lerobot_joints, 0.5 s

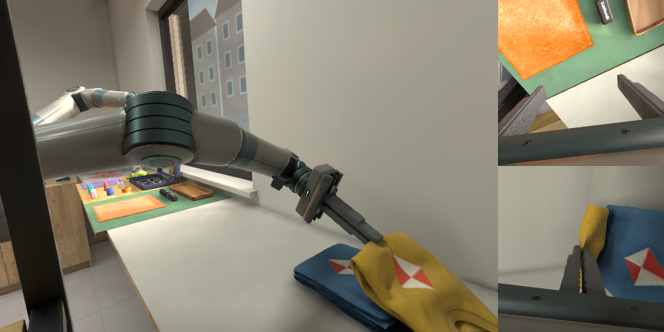R joints 105 52 -126 74 -132 93 25, 674 -731 120, 1 -88 -47, 0 47 -88, 4. L joints 130 41 -117 113 -56 72 132, 523 166 214, -1 -17 -98, 95 -32 4, 126. Torso joints 640. Base. Camera 218 -960 353, 59 79 -17, 79 -61 -6
{"right_j1.pos": 104.9, "right_j2.pos": 51.9, "right_j3.pos": -125.7, "right_j4.pos": 73.7, "right_j5.pos": -132.4, "right_j6.pos": 93.4, "right_j7.pos": 24.9, "right_grip.pos": 3, "left_j1.pos": 130.4, "left_j2.pos": 40.5, "left_j3.pos": -116.6, "left_j4.pos": 112.6, "left_j5.pos": -56.3, "left_j6.pos": 72.5, "left_j7.pos": 132.4, "left_grip.pos": 99, "t1.pos": 639.9, "forward.pos": 0.0, "left.pos": 0.0, "turn_left.pos": 0.0}

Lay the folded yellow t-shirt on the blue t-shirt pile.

{"right_j1.pos": 102.4, "right_j2.pos": 50.6, "right_j3.pos": -124.5, "right_j4.pos": 76.7, "right_j5.pos": -130.8, "right_j6.pos": 95.4, "right_j7.pos": 29.4, "right_grip.pos": 0, "left_j1.pos": 130.4, "left_j2.pos": 40.5, "left_j3.pos": -116.6, "left_j4.pos": 112.6, "left_j5.pos": -56.3, "left_j6.pos": 72.5, "left_j7.pos": 132.4, "left_grip.pos": 99, "t1.pos": 640.0, "forward.pos": 0.0, "left.pos": 0.1, "turn_left.pos": 0.0}
